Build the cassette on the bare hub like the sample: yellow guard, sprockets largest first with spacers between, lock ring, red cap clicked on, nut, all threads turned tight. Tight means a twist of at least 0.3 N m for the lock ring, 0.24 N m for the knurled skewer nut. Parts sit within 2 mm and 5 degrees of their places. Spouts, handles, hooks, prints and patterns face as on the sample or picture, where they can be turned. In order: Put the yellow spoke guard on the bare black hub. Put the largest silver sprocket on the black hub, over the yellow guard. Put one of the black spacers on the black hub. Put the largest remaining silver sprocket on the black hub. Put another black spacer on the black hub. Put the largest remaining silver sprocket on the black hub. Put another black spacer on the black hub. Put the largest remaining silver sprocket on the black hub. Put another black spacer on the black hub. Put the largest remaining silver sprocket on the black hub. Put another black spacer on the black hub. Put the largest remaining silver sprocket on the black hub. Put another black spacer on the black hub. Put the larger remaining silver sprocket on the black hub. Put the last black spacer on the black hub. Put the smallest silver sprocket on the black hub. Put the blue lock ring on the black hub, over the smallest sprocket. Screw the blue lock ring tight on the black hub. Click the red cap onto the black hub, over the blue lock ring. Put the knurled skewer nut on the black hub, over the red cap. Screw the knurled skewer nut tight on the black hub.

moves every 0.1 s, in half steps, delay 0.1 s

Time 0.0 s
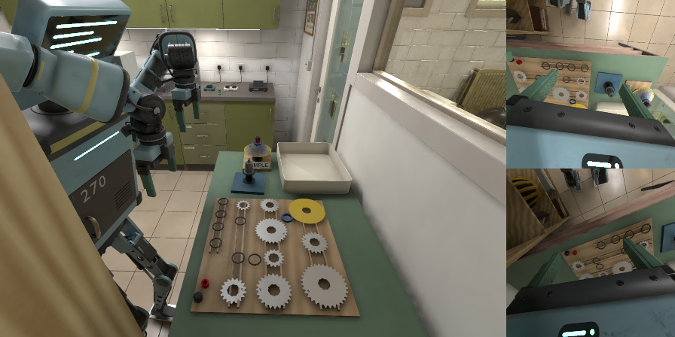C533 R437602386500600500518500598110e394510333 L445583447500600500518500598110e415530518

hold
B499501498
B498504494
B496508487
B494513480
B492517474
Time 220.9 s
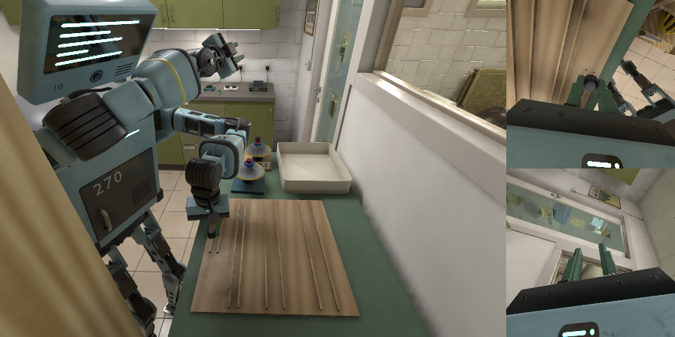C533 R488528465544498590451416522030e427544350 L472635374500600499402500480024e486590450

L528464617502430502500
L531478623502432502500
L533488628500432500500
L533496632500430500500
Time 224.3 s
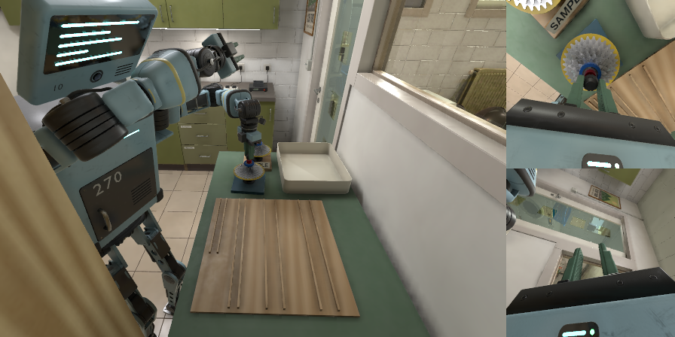C533 R488528465544498590451416522030e427543350 L497633477500600500557500418024e453585540

L500502502
L500506502
R500500500 L500510500
L500512500
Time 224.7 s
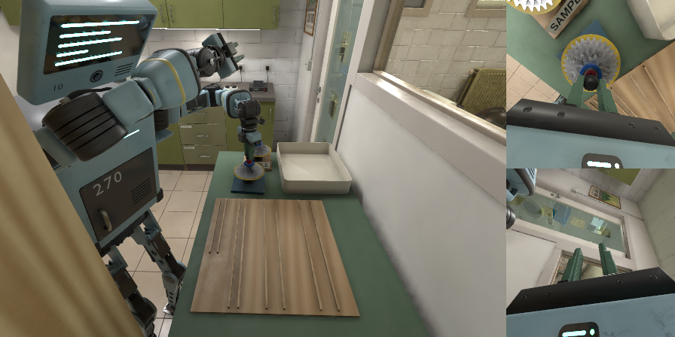C533 R488528465544498590451416522030e427543350 L497634477500600500557500418024e452585540

L500510500
hold
hold
hold
L500506500500542500500
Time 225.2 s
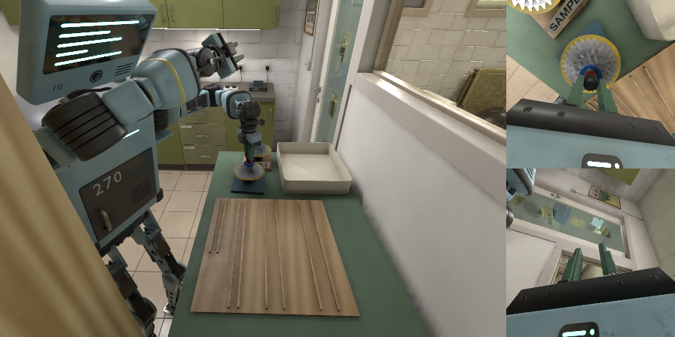C533 R488528465544498590451416522030e427543350 L497634477500600500558500418024e452585540

L500506500500584500500
L500506500500602500500
L500506500500604500500
L500506500500606500500
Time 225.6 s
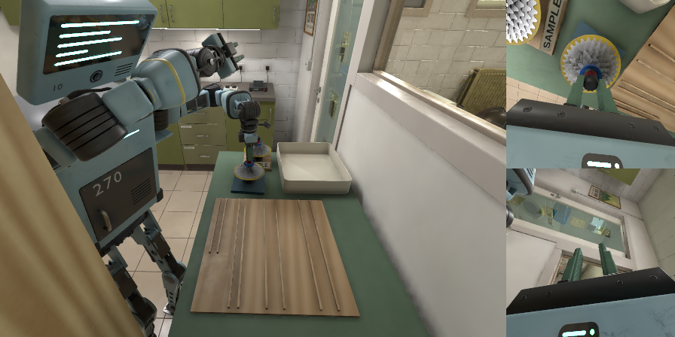C533 R488528465544498590451416522030e427544350 L497634477500600500514500401024e452585540

L500506498500606500500
L500506498500606500500
L500506500500604500500
L500506500500604500500
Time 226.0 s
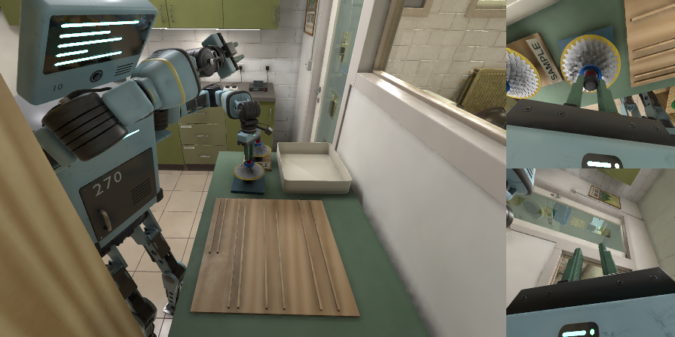C533 R488528465544498590451416522030e427543350 L497634477500600499441500420024e452585540

L500504500502604500500
L500504500500606500500
L500504498500606500500
L500504498500604500500
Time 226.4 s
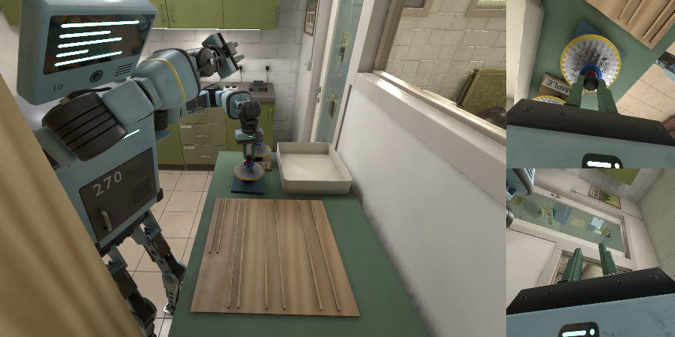C533 R488528465544498590451416522030e427543350 L497634477500600499401500483024e452586540

L500504500500604500500
L500504500500606500500
L500504500500606500500
L500504500500606500500
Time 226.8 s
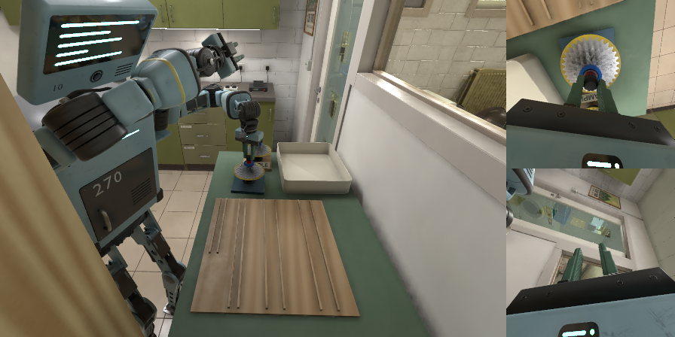C533 R488528465544498590451416522030e427543350 L497635477500600500417500556024e452586540

L500504500500604502500e500494502
L500504500500604502500
L500504500500604500500
L500504500500604500500
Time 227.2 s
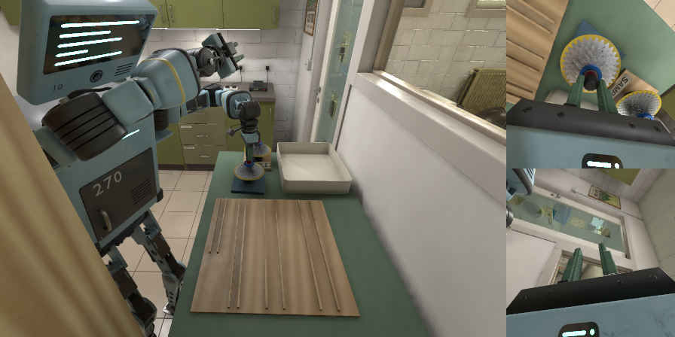C533 R488528465544498590451416522030e427543350 L497635477500600500480500598024e452585540

L500504500500604502500
L500502500500604502500
L500502500500596500500
L500502500500562500500
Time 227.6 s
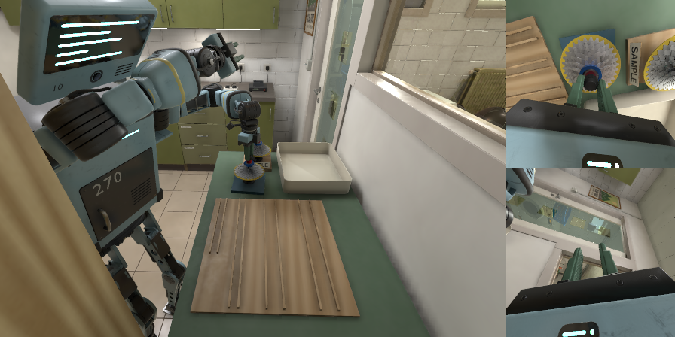C533 R488528465544498590451416522030e427543350 L497635477500600500553500585024e452585540

L500502500500524500500
hold
hold
L500502500500500500510
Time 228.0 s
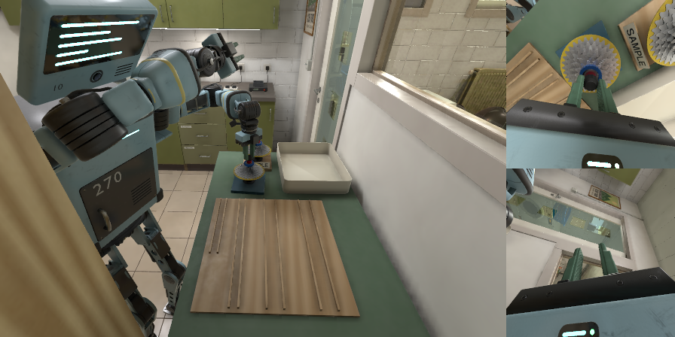C533 R488528465544498590451416522030e427543350 L497635477500600500574500567024e452585540

hold
hold
hold
L500500500500492500500
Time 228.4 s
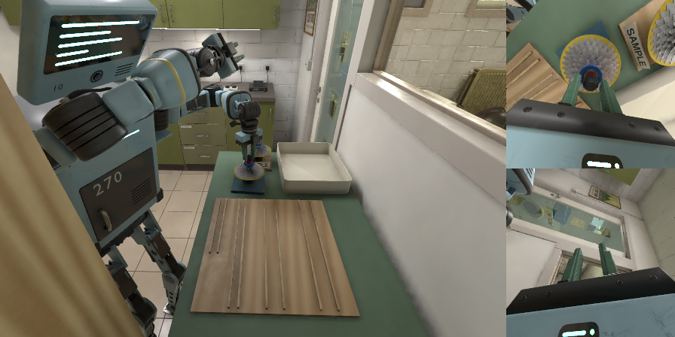C533 R488528465544498590451416522030e427543350 L497635477500600500574500567034e452585540

L500500500500454500500
L500500500500414500500
L500500500500394500500
L500502500500390500500
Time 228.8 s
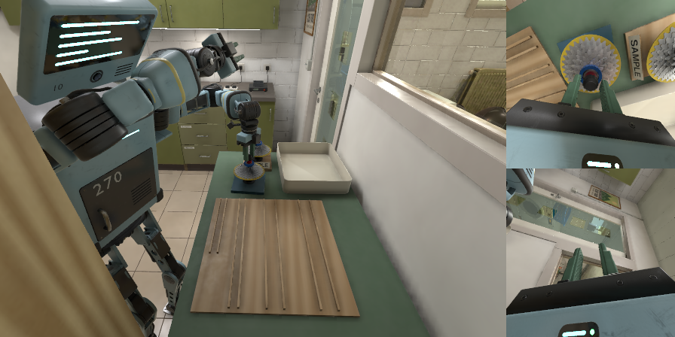C533 R488528465544498590451416522030e427543350 L497635477500600500548500587034e452585540

L500500500500388500500
L500500500500388500500
L500500500500390500500
L500500500500390500500
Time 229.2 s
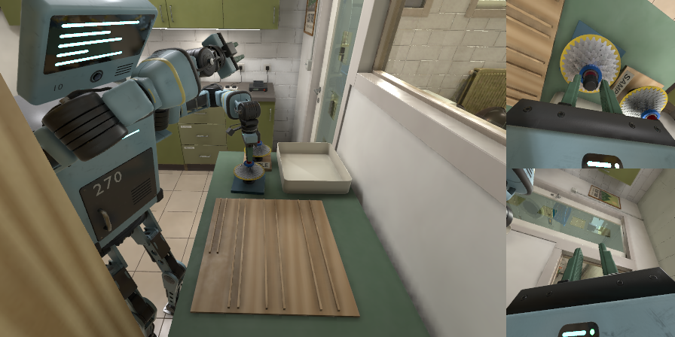C533 R488528465544498590451416522030e427543350 L496635477500600500460500591034e452586540

L500500500500388500500
L500500500500388500500
L500500500500390500500
L500500500500390500500
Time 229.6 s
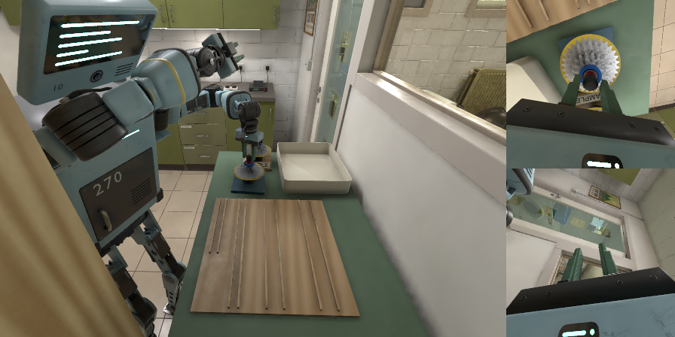C533 R488528465544498590451416522030e427543350 L497635477500600499409500542034e452586540

L500500500500390500500e500494500
L500502500500388500500
L500500500500390498500
L498502500502388500500
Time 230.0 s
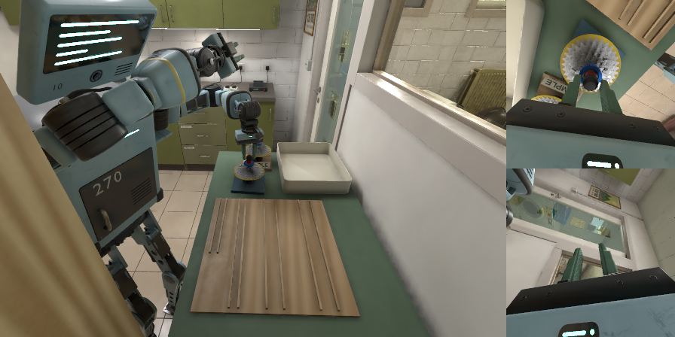C533 R488527465544498590451416522030e427544350 L497635477500600499412500453034e452585540

L500500500500388500500
L502500500500390500500
L500500500500390500500
L500500500500390500500
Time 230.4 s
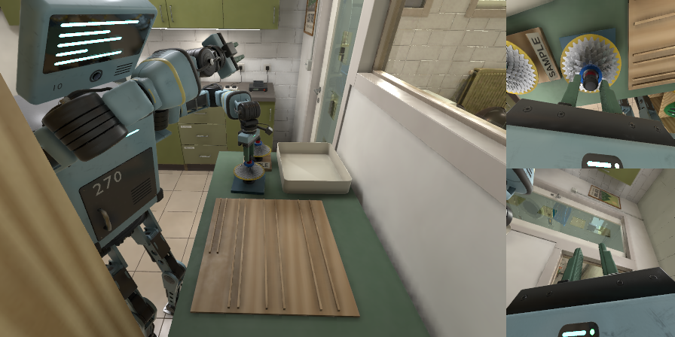C533 R488528465544498590451416522030e427543350 L497635477500600500475500403034e452585540

L500500500500390500500
L500500500500390500500
L500500500500390500500
L500500500502388500500
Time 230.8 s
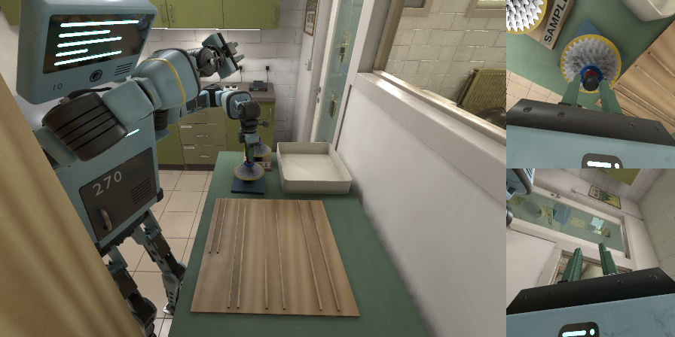C533 R488528465544498590451416522030e427543350 L497635477500600500544500410034e452586540

L500500500502388500500
L500500498500390500500
L500500500500388500500e500490502
L500500500500396500500
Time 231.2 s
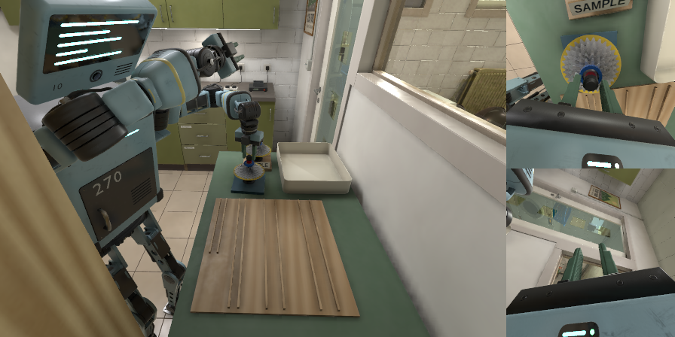C533 R488528465544498590451416522030e427543350 L496635477500600500598500481034e452585540

L500498500500428498500
hold
L500500500500496500500
L500500500500500500480
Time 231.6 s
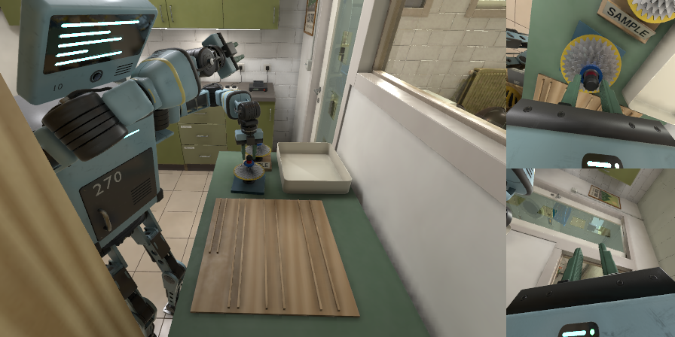C533 R488528465544498590451416522030e427543350 L496635477500600500598500521034e452585540

hold
hold
hold
L500500500500508502500
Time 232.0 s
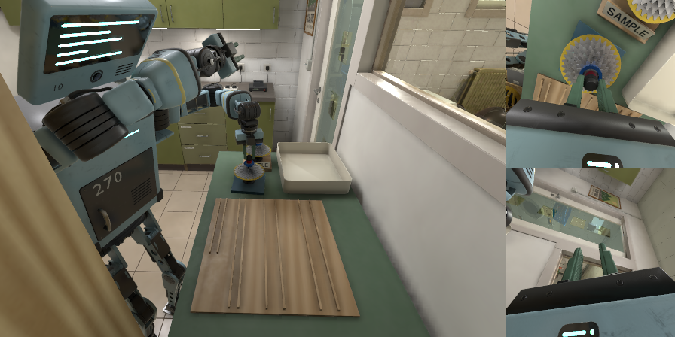C533 R489528465544498590451416522030e427543350 L497635477500600500598500521024e452585540

L500500500500546502500
L500500500500586500500
L500500500500608500500
L500500500500612500500
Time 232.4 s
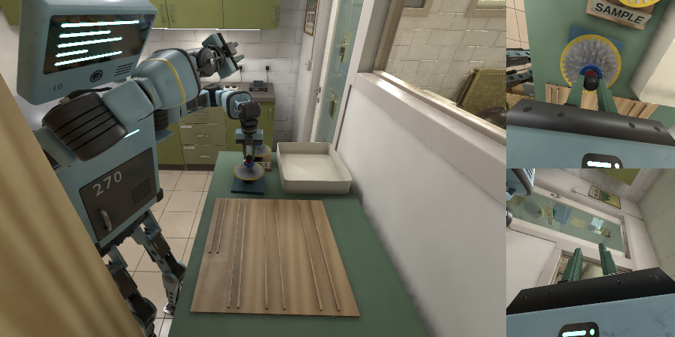C533 R488528465544498590451416522030e427543350 L497635477500600500598500479024e452585540

L500500500500610500500
L500500500500612502500
L500500500500612502500
L500500500500610500500
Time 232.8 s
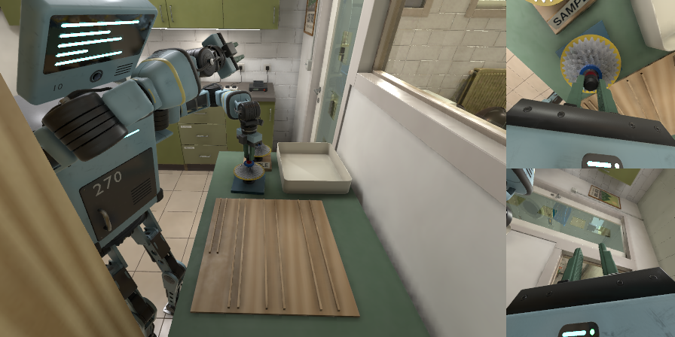C533 R488528465544498590451416522030e427543350 L497635477500600500559500419024e452585540

L500500500500610500500
L500500500500612500500
L500500500500610500500
L500500500500612500500
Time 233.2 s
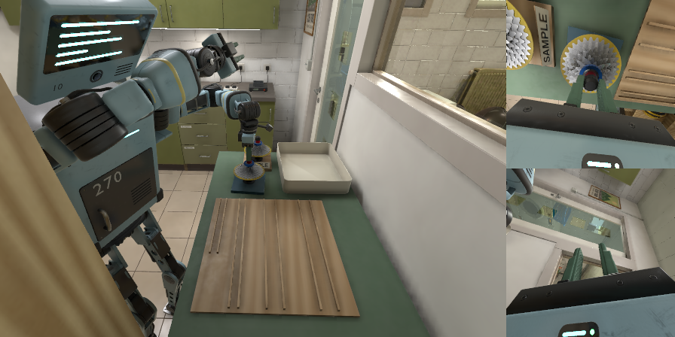C533 R488528465544498590451416522030e427543350 L497635477500600500471500404024e452585540

L500502500500612500500
L500502500500610500500
L500502500500610502500
L500502500500612502500
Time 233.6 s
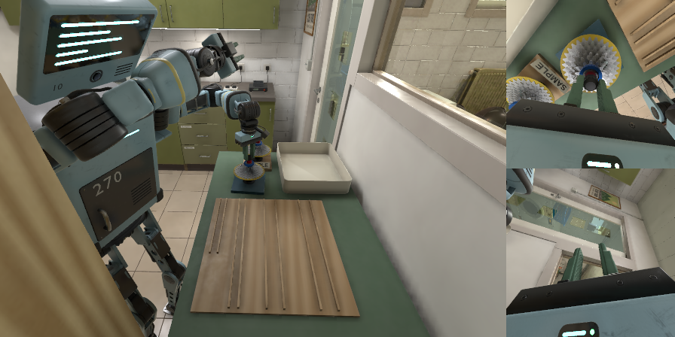C533 R488528465544498590451416522030e427543350 L497635477500600499410500456024e452585540

L500502500500612500500
L500502500500610500500
L498502500500610502500
L498502500500612502500
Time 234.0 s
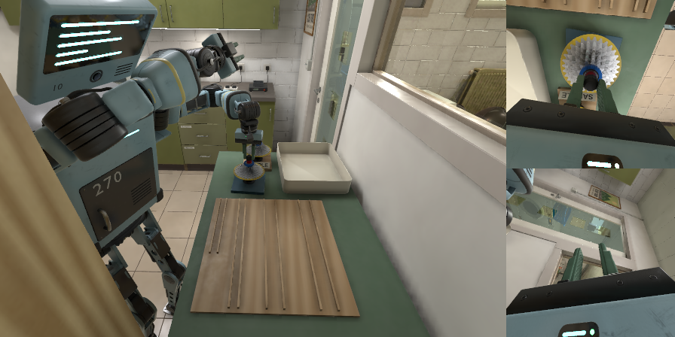C533 R488528465544498590451416522030e427543350 L497635477500600499406501535024e452586540

L498502500500612502500
L498502500500612502500
L498502500500612502500e502494500
L498502500502612500500
